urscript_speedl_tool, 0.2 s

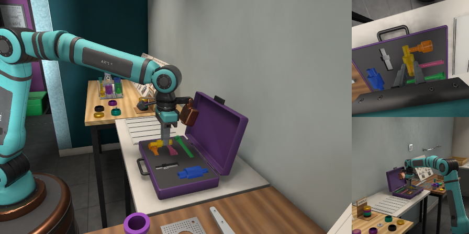R -27 360 683, -2 100 0, -34 -1 94, 18. Camera 452, 1 37 93, 100 -4 0

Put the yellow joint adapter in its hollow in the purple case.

speedl(in_tool([0.001, -0.170, 0.022, 0.00, -0.03, 0.00]), a=5)
rq_move(228)
